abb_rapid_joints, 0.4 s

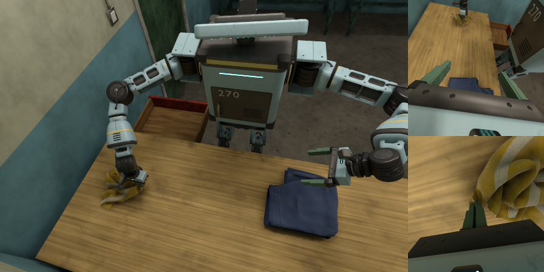R joints 88 55 -115 80 91 -57 26, 457 -425 843, 0 0 -100, -2 -100 0, 3. L joints 99 74 -87 101 143 -78 -75, 386 284 1170, -12 -80 -59, -99 15 -1, 110. Torso joints 519. Base. Camera 825 109 1893, -55 -23 -80, -26 96 -10
T_ROB_R: MoveAbsJ [88.3,55.3,-115.2,79.8,90.8,-57.3,26.5], vmax, fine, tool0;
T_ROB_R: g_MoveTo 2.5;
T_ROB_L: MoveAbsJ [99.1,73.7,-87.0,100.6,143.1,-78.1,-75.3], vmax, fine, tool0;
T_ROB_L: g_MoveTo 109.6;
Set_torso [519.1];
Set_base [0.0,0.0,0.0];

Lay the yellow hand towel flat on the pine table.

T_ROB_R: MoveAbsJ [91.2,56.7,-114.3,84.1,90.1,-61.0,29.0], vmax, fine, tool0;
T_ROB_R: g_MoveTo 3.1;
T_ROB_L: MoveAbsJ [99.0,73.7,-87.1,100.6,143.1,-78.0,-75.3], vmax, fine, tool0;
Set_base [0.0,-0.1,0.0];
